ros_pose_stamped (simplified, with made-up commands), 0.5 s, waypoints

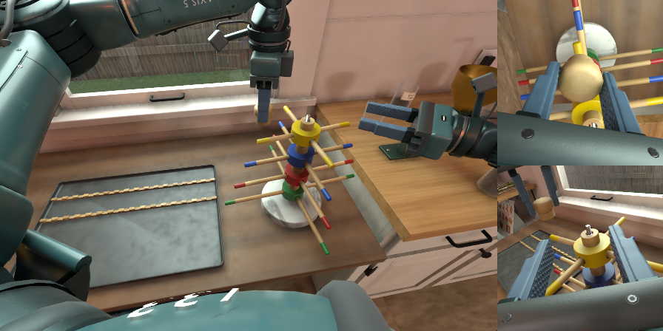R 542 -54 375, 19 98 -7, 98 -20 0, 56. L 505 147 366, 0 1 -100, 97 23 0, 40. Base. Head 21 45. Camera 105 29 619, 66 25 -71, 36 -93 0
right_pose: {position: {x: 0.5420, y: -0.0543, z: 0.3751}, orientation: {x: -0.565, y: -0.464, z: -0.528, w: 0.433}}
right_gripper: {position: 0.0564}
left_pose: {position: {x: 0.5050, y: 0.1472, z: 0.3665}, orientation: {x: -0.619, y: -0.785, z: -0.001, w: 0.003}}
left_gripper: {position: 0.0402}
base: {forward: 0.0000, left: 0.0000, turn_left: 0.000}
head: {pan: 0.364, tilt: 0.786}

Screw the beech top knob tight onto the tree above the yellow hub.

right_pose: {position: {x: 0.5419, y: -0.0544, z: 0.3752}, orientation: {x: -0.564, y: -0.463, z: -0.529, w: 0.433}}
left_pose: {position: {x: 0.5651, y: 0.0669, z: 0.3756}, orientation: {x: -0.527, y: -0.850, z: -0.006, w: 0.000}}
left_gripper: {position: 0.0343}
base: {forward: 0.0001, left: 0.0000, turn_left: 0.000}
head: {pan: 0.361, tilt: 0.785}
